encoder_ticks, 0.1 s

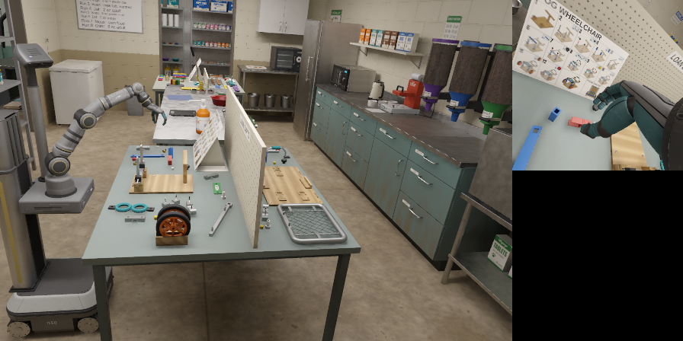R joints -27 28 11 44 -30 79 57, 542 242 239, 6 16 -98, 94 -35 0, 42, tips 13 12 105, 18 67 105, 3 67 106. Torso joints 417. Base. Camera 719 -1847 831, 18 91 -38, 98 -16 8
1740,2368,2170,2548,1704,2948,2694,42,13,12,105,18,67,105,3,67,106,417,0,0,2048

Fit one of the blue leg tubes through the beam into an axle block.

1739,2392,2164,2598,1698,2882,2727,32,13,18,104,18,64,105,3,64,105,417,0,0,2048
